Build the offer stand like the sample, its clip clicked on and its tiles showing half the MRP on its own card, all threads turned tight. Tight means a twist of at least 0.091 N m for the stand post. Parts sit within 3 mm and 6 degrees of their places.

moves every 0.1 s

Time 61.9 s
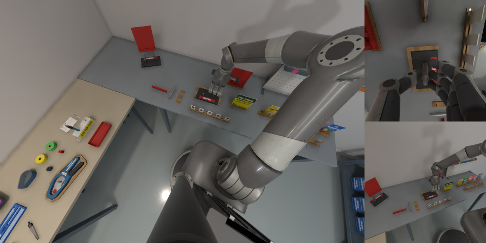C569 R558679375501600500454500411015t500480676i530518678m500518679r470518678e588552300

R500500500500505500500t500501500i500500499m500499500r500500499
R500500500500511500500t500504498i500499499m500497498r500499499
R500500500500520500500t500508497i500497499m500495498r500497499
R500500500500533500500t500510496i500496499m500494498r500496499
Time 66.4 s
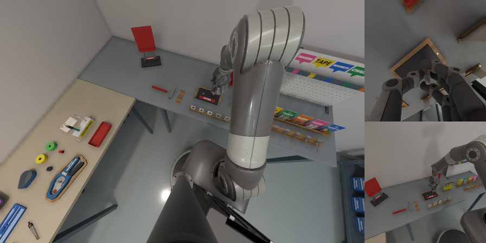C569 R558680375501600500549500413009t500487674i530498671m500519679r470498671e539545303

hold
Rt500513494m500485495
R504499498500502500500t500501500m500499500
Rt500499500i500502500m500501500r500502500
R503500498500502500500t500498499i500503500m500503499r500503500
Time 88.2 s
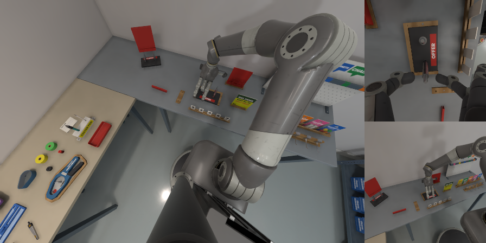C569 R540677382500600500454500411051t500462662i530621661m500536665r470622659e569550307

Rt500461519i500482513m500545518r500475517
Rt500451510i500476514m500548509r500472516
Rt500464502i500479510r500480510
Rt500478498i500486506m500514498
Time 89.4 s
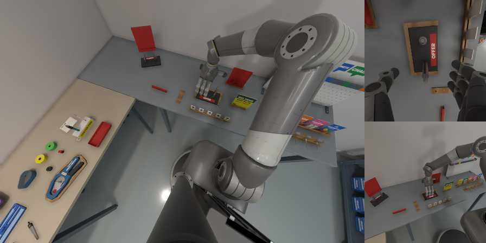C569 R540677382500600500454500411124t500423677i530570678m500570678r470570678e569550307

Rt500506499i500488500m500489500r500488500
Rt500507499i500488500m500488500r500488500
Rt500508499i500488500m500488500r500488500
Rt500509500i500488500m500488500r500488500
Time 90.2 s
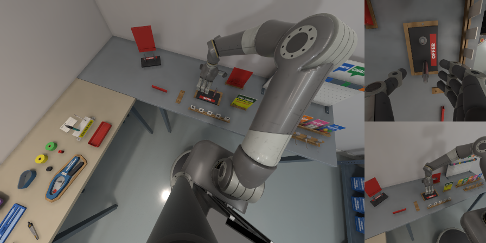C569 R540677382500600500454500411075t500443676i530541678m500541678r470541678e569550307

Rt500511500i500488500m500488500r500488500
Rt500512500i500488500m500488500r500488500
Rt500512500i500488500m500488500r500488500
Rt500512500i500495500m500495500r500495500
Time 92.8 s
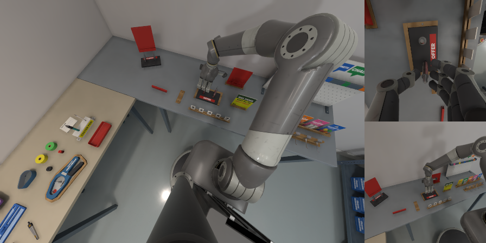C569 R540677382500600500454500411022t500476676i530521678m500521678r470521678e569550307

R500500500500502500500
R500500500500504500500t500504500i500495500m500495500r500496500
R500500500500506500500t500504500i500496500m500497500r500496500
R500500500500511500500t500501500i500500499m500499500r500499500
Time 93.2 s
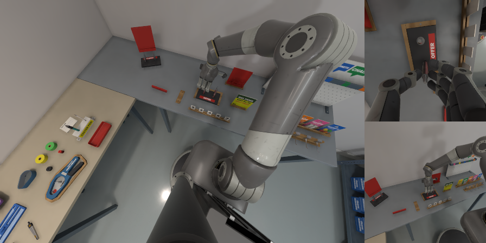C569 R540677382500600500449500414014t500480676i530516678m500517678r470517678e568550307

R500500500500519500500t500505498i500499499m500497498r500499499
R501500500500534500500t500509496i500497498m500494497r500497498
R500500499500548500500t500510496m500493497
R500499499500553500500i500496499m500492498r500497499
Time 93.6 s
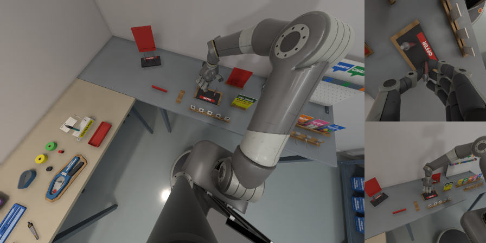C569 R540677382500600500414500449012t500482675i530514676m500517678r470514676e564549306

R500499499500554500500
R499499500500554500500
R499499500500553499500m500491497r500499500
R500499500500553499500r500499500
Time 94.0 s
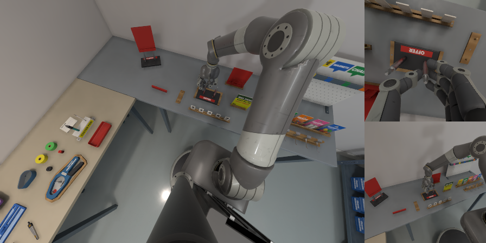C569 R540677382500600500402500519011t500483675i530512676m500517678r470512676e557547306

R500499500500554500500
R500499500500554500500
R500500500500554500500
R500500500500554500500
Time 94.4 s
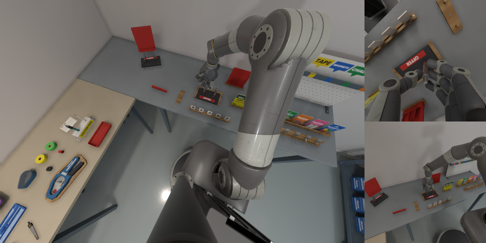C569 R540677382500600500458500591011t500482675i530511676m500517678r470511676e550546305

R500499500500554499500
R500500500500554499500
R500500500500553500500
R501499500500554500500
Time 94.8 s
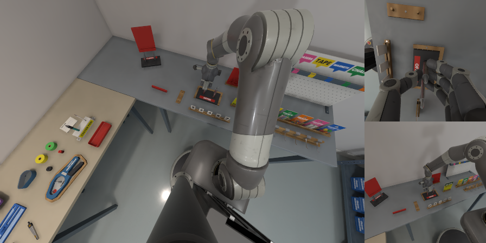C569 R540677382500600500539500592011t500482675i530511676m500517678r470511676e542546305

R501500500500554500500
R500500500500554499500
R501499500500554499500
R501500500500553500500
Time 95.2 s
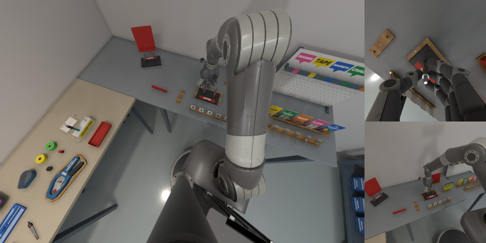C569 R540677382500600500595500533011t500482675i530511676m500517678r470511676e534547304

R501500499500553500500
R501500499500554500500
R501500499500554500500
R501500499500554499500
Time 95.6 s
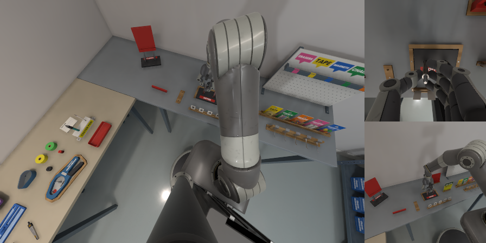C569 R540677382500600500588500452011t500482675i530511676m500517678r470511676e526549304

R501500499500553499500
R500500499500548500500
R501500499500540500500
R501500499500523500500m500491497
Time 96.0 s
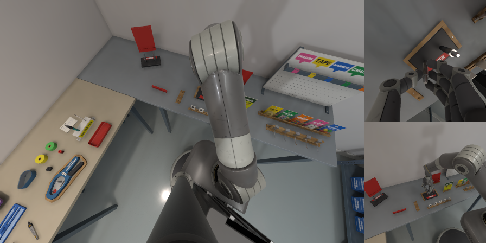C569 R540677382500600500539500408011t500482675i530511676m500517678r470511676e517552303

hold
hold
Rt500506498m500493498
R500499499500496500500t500502499m500498499
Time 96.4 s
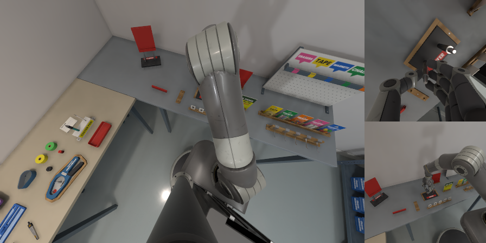C569 R540677382500600500527500404011t500482675i530511676m500517678r470511676e516552303

R500499499500487500500t500499500i500501500m500501500r500501500
R500500499500477500500t500498500i500502500m500502500r500502500
R500500499500463500500t500497500i500504500m500503500r500504500
R500500499500451500500m500503500
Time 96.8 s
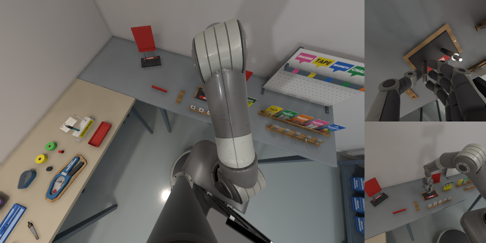C569 R540677381500600500559500419016t500479675i530513676m500519678r470513676e520550303

R501500500500447500500
R500499500500446500500
R500499500500446500500i500503501m500501500r500503501
R500499500500446501500t500499500i500504501r500504501
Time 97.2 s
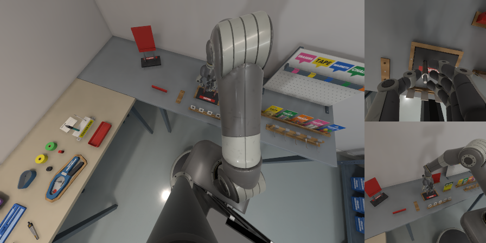C569 R540677381501600500599499490020t500478675i530516676m500521678r470516676e529547304

R500500500500447501500i500504502r500504502
R501500500500447500500t500498500i500504501r500504501
R500500500500446500500i500503501
R500500500499446500500t500499501
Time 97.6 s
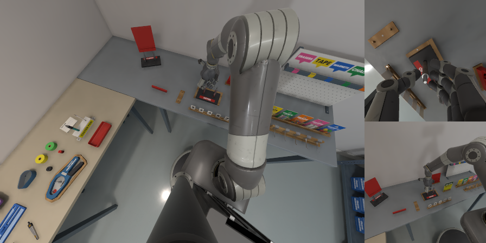C569 R540677381500600500581500558021t500477675i530520677m500521678r470520678e538546304

R500500500499447500500
R500500500500447501500
R500500500500446501500
R501500499500446500500
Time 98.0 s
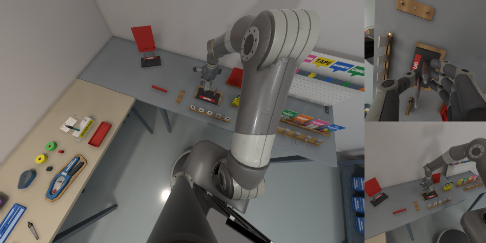C569 R540677382500600500501500600022t500476676i530521678m500521678r470521678e547546305

R500500500500446500500
R500500500500446500500
R501500500500447500500
R500500500499447500500
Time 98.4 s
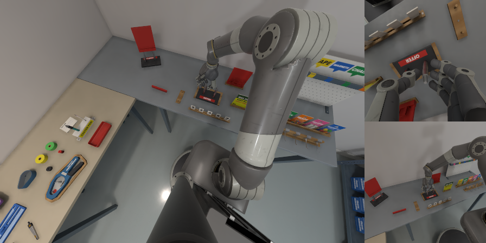C569 R540677382500600500426500568022t500476676i530521678m500521678r470521678e554546305

R500499500499446500500r500500501
R500500500500446501500e514502501
R500500499500446501500
R500500499500446500500
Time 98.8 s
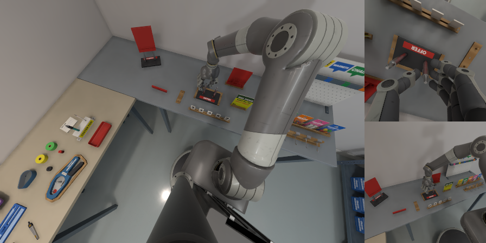C569 R540677382500600500400500501022t500476676i530521678m500521678r470521678e561548306

R500500500500447500500
R500500500500448500500
R501500500500452500500
R500500500500460500500
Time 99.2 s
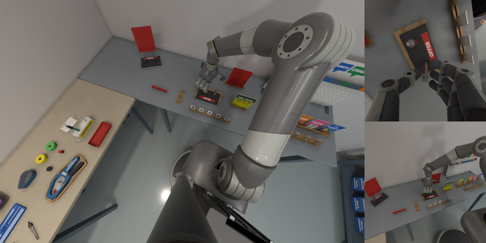C569 R540677381500600500437500422022t500476676i530521678m500521678r470521678e568550307

R500500500500477500500
R500500500
R500500500500499500500
hold
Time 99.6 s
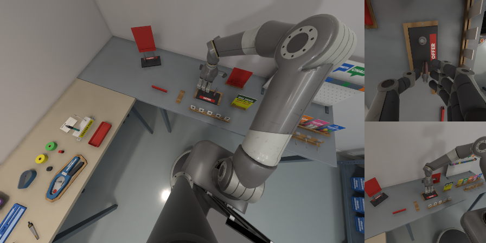C569 R540677382500600500455500411022t500476676i530521678m500521678r470521678e570551307

hold
R500500500500502500500t500505500i500497501m500495500r500495500
Rt500506500i500496501m500494500r500494500
R500500500500503500500t500506500i500495500m500494500r500494500
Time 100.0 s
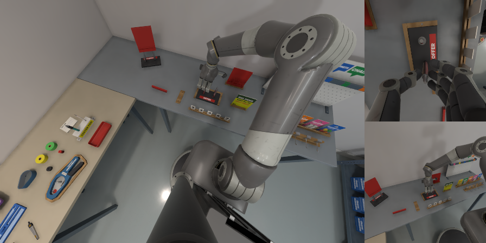C569 R540677382500600500453500412014t500480676i530519679m500518679r470517679e569551307

R500500499500506500500t500502499i500498499m500498499r500498499
R500500500500511500500t500505497i500497498m500497498r500498498
R500500500500519500500t500509496i500496498m500494497r500496498
R500499500500534500500t500511496i500496499r500496499
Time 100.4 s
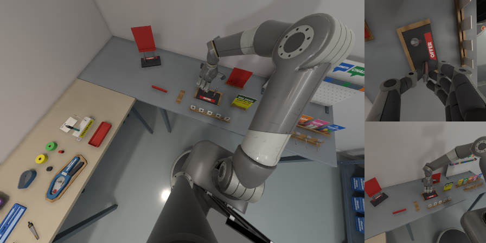C569 R540677382500600500432500426012t500482675i530514677m500517678r470513677e568550307

R500499499500548500500i500497499m500493498
R499499499500553500500i500498499r500498499
R499499499500554500500m500491497r500498499
R499499499500554500500i500499500
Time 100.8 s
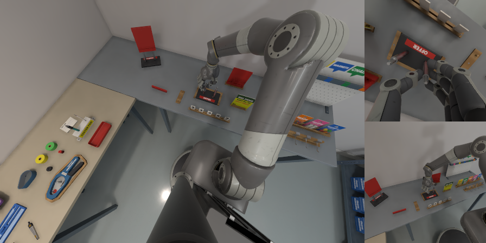C569 R540677381500600500400500499011t500483675i530512676m500518678r470510676e561548306

R499499500500554500500i500499500r500499500
R499499500500554499500
R499499500500554499500
R500499500500554500500
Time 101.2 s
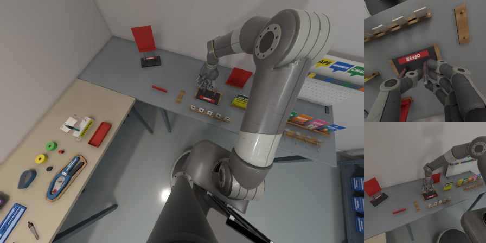C569 R540677381500600499432501574011t500483675i530511676m500517678r470510676e554547306

R500499500500553500500t500510496
R500499500500553499500
R500499501500554499500
R500499501501554500500
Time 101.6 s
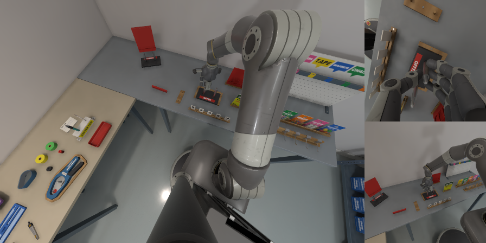C569 R540678381500600499509501600011t500483675i530511676m500517678r470510676e547546305

R501499500501554500500
R501499500500554500500
R501499501500554499500
R501499500500554499500
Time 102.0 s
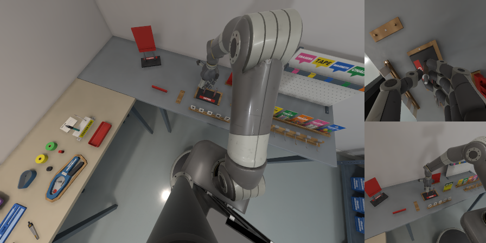C569 R539678381500600500580500560011t500483675i530511676m500518678r470510676e539546305

R501499500500554500500
R501499500500554500500
R501499499500553500500e477505499
R501500499500553500500
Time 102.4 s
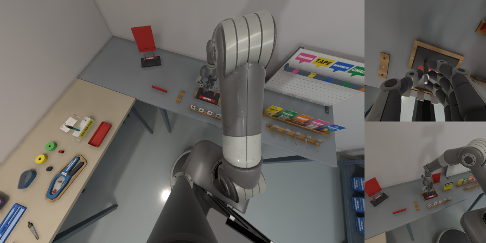C569 R539677382500600500598500482011t500483675i530511676m500518678r470510676e530548304

R501500499500554499500
R502499499500554499500
R501499499500553500500
R501500498500548500500
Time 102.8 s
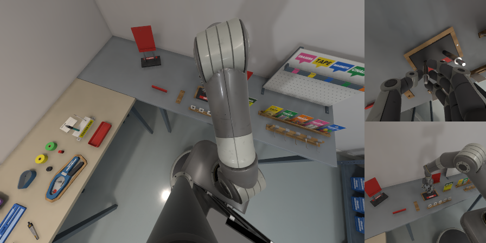C569 R540677382500600500554500416011t500483675i530511676m500518678r470510676e520551304

R501500498500540500500
R501499498500523500500i500499500
hold
R501500498499501500500
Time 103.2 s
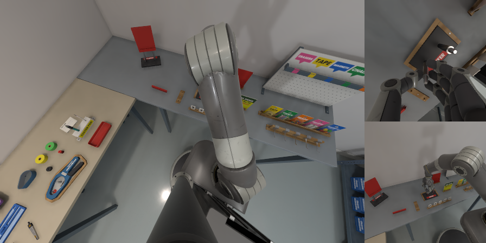C569 R540677382500600500527500404011t500483675i530511676m500518678r470510676e516553303

hold
hold
R500499498500498500500t500507498m500493498
R500499498500495500500t500502499m500498499
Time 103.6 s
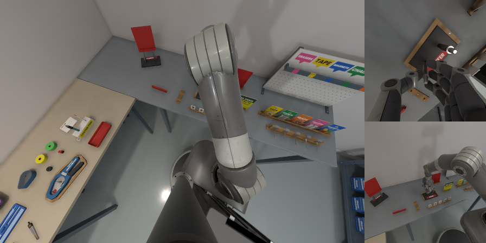C569 R540677382500600500528500404012t500483676i530511676m500518678r470510676e515553303

R500500498500487500500t500499500i500501500m500501500r500501500
R500500498500476500500t500498500i500503500m500502500r500503500
R501500499500462500500t500497500i500504500m500503500r500504500
R500500499500452500500t500497499i500505500m500504500r500505500
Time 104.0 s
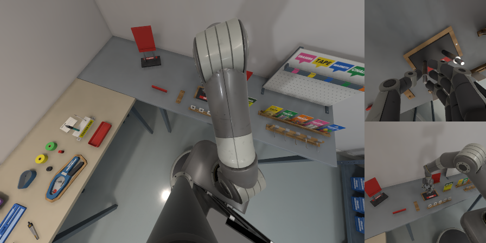C569 R540677382500600500567500426017t500480676i530513676m500520678r470513676e520551304

R500500499500447500500t500497499m500502500
R500500500500446500500m500501500
R500499500500446500500i500503501r500504501
R500499500499446501500t500499501i500504502r500505502
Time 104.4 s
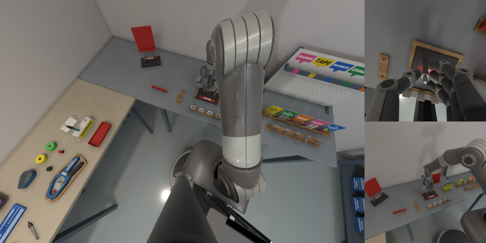C569 R540677381501600500599499489021t500477675i530517676m500522678r470516676e529548304

R500500500499446501500i500504502r500505502
R500500500500446500500i500503501
R500500500500446500500
R500499499500447501500r500501500
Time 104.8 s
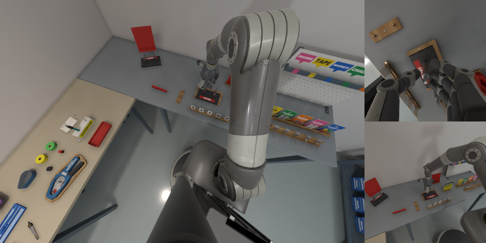C569 R540677382501600500574500567022t500477676i530520678m500522678r470520678e538546305

R501500500500447501500i500501500r500501500
R501500500500446500500
R500500500500446500500
R500500500500447500500
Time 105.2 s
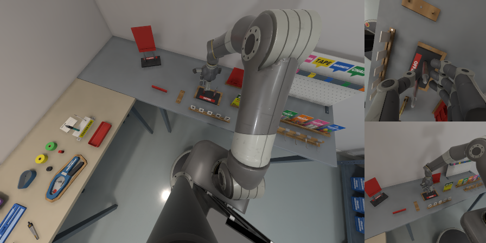C569 R540677382500600500501500600022t500477676i530521678m500522678r470521678e546546305

R500500500500446500500
R500500500499446500500
R500500500499447500500
R500500500500447501500
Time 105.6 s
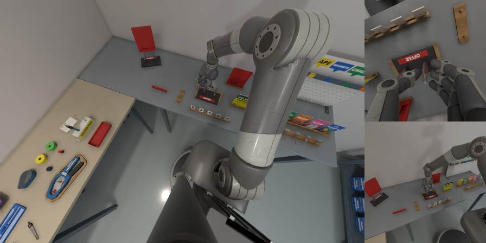C569 R540677382501600500426501568022t500477676i530521678m500522678r470521678e554547306

R500500499500446501500
R501500499500446500500
R500500500500447500500
R500500500500446500500
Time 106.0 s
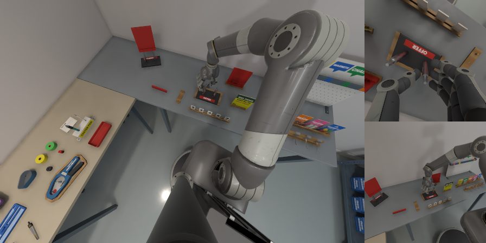C569 R540677382500600500402500481022t500477676i530521678m500522678r470521678e562548306

R500500500500446500500
R500500500500447500500
R500500500500452500500
R500500500500461500500
